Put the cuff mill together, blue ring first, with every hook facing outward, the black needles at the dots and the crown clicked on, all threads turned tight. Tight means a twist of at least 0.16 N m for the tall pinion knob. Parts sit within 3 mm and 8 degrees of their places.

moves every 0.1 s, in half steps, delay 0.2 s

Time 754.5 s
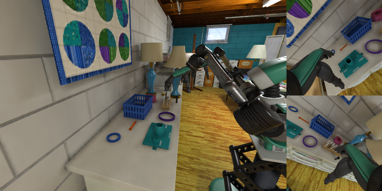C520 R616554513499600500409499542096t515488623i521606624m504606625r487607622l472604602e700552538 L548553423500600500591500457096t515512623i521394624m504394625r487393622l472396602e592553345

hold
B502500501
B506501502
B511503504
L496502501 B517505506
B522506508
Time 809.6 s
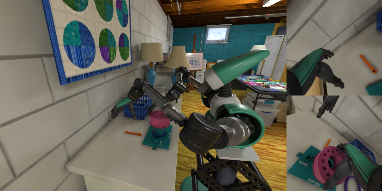C520 R525600435498600498404499529096t515477617i521615618m504614620r488611620l471608600e577546510 L475589411500600500596500472096t515511623i521395624m504395625r487394622l472397603e543560333

R500500500t499538508i498472507m500486502
R498514501r501494502
R496528501504500499500t499535508i498474507m500487502
R497534499t498533507i498475506
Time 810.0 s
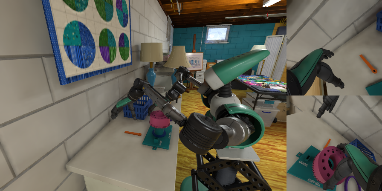C520 R525601435498600498404499529096t515477617i521615618m504614620r488611620l471608600e577547510 L475589411500600500596500472096t515511623i521395624m504395625r487394622l472397603e543560333

R500530500t498531507i499476506m501488502
R503522501t498529507
R501514502t499536508i499473507m501486502r502493502
Rt499538508i498472507
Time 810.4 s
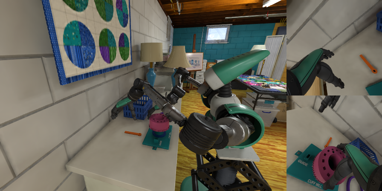C520 R524608435499600500404499529096t515477617i521615618m504614620r487611620l471608600e575549509 L475589411500600500596500472096t515511623i521395624m504395625r487394622l472397603e543560333

R502500499t499539508r501493502
R502498499t499537508
Rt499535508i498474507m500487502
R500500500t498532507i498475506
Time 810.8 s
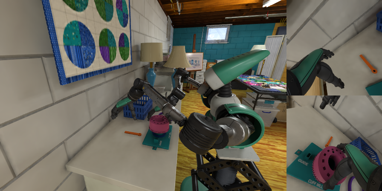C520 R524609436499600500404499529096t515477617i521615618m504614620r488611620l471608600e574550509 L475589411500600500596500472096t515511623i521395624m504395625r487394622l472397603e543560333

R500516500t498531507m500488502
R501534502t498530507i498476506e493510497
R503538501t498534508i498474507m501487502e493510497
R502530499t499538508i498472507m501486502r502493502e493510497
R502522499t499539508i499471507m501485502e496508501
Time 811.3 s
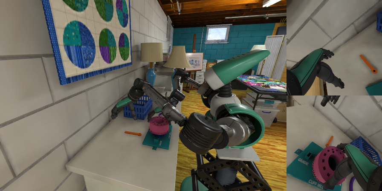C520 R524614436499600500404499529096t515477617i521615618m504614620r487611620l471608600e573551509 L475589411500600500596500472096t515511623i521395624m504395625r487394622l472397603e543559333

R500514500t499536508i499473507m500486502e497504499
Rt498534507i498474506m500487502
Rt498532507i498475506r501492502
hold
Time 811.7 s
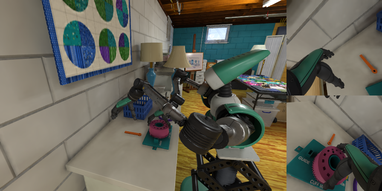C520 R524619436498600500404498529096t515477617i522615618m504614620r488611620l471608600e572552509 L475589411500600500596500472096t515511623i521395624m504395625r487394622l472397603e543559333

Rt498535508i498473507r501491503
R500502500t503531508i499479506m500489502r501493502
Rt499509504i500493503m500496501r501498501
R501500502t499500500i500501500m500501500r500501500
Rt497499499i500501499m500501499r500502499l500502499
